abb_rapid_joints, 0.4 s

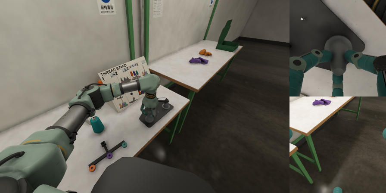R joints 53 108 -47 133 -145 40 -7, 461 -472 356, 94 -3 -34, -20 -86 -47, 142, tips 0 -82 147, 71 41 147, -71 41 147. L joints 75 23 -78 86 115 -117 141, 543 103 67, 0 0 -100, -76 -65 0, 25, tips 0 21 146, 16 -10 147, -19 -11 147. Torso joints 306. Base. Head 15 40. Camera 107 20 590, 73 20 -65, 26 -97 0
T_ROB_R: MoveAbsJ [52.5,108.4,-46.8,133.0,-145.0,40.3,-6.7], vmax, fine, tool0;
T_ROB_R: g_MoveTo 142.1;
T_ROB_R: Set_thumb [0.0,-81.9,146.7];
T_ROB_R: Set_index [70.7,40.8,146.7];
T_ROB_R: Set_middle [-70.7,40.8,146.7];
T_ROB_L: MoveAbsJ [75.2,23.0,-77.6,85.8,114.7,-116.9,140.6], vmax, fine, tool0;
T_ROB_L: g_MoveTo 25.3;
T_ROB_L: Set_thumb [0.0,21.1,146.5];
T_ROB_L: Set_index [16.3,-9.6,147.0];
T_ROB_L: Set_middle [-19.1,-11.0,146.5];
Set_torso [305.7];
Set_base [0.0,0.0,0.0];
Set_head [14.9,40.3];

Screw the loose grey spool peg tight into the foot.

T_ROB_R: Set_thumb [0.0,-81.8,146.7];
T_ROB_L: MoveAbsJ [74.2,22.8,-76.1,85.8,114.6,-118.6,129.7], vmax, fine, tool0;
T_ROB_L: g_MoveTo 6.9;
T_ROB_L: Set_thumb [0.0,9.7,142.1];
T_ROB_L: Set_index [1.0,-0.4,139.0];
T_ROB_L: Set_middle [-5.0,-2.8,140.1];
Set_base [0.0,0.1,0.0];
